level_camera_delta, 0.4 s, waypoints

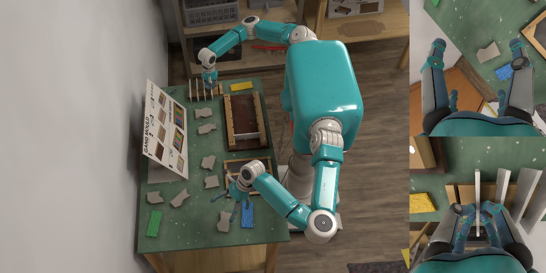R -122 1482 1340, 0 100 0, -74 0 68, 5, tips 0 -9 122, 9 0 123, 0 10 122, -9 0 122. L -44 1363 606, -43 89 -17, -3 18 98, 126, tips 0 73 123, 73 0 123, 0 -73 123, -73 0 123. Base. Camera 1509, -9 82 56, 99 11 0

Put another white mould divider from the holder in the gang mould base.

R500456500500499500495t500521485i468500475m500471476r529500476 B500500500
